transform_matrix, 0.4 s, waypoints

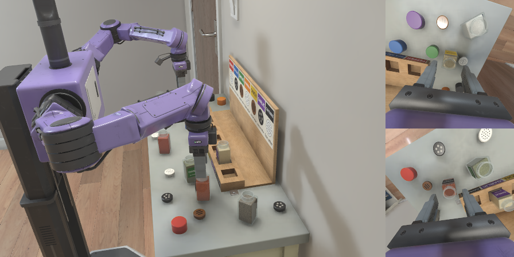R 433 -300 112, 0 0 -100, 21 98 0, 58. L 442 315 112, 0 0 -100, -5 100 0, 58. Base. Camera 340 -1089 660, 9 88 -47, 99 -13 -7
right matrix: -0.979 0.206 0.001 0.433 0.206 0.979 0.001 -0.300 -0.001 0.002 -1.000 0.112; gripper: 0.058
left matrix: -0.999 -0.054 -0.001 0.442 -0.054 0.999 0.001 0.315 0.001 0.001 -1.000 0.112; gripper: 0.058
base: 0.000 0.000 0.000

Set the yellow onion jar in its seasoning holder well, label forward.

right matrix: -0.979 0.205 0.001 0.433 0.205 0.979 0.002 -0.300 0.000 0.002 -1.000 0.112
left matrix: -0.998 -0.063 0.000 0.442 -0.063 0.998 0.001 0.315 0.000 0.001 -1.000 0.053; gripper: 0.057
